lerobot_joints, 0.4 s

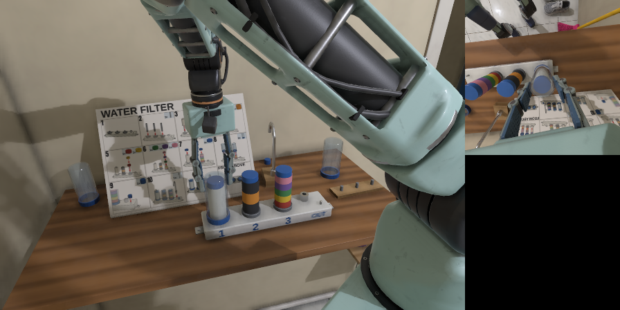R joints -56 48 -76 115 54 63 156, 459 -4 1008, 1 0 -100, 36 93 0, 54. Torso joints 415. Base. Camera 0 336 1367, 67 -58 -47, -68 -74 -5
{"j1.pos": -55.8, "j2.pos": 47.6, "j3.pos": -76.3, "j4.pos": 115.2, "j5.pos": 53.5, "j6.pos": 63.1, "j7.pos": 156.1, "grip.pos": 39, "t1.pos": 414.6, "forward.pos": 0.0, "left.pos": 0.0, "turn_left.pos": 0.0}

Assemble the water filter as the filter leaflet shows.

{"j1.pos": -55.4, "j2.pos": 47.5, "j3.pos": -76.1, "j4.pos": 115.1, "j5.pos": 53.5, "j6.pos": 63.5, "j7.pos": 155.9, "grip.pos": 47, "t1.pos": 414.6, "forward.pos": -0.1, "left.pos": -0.1, "turn_left.pos": 0.0}
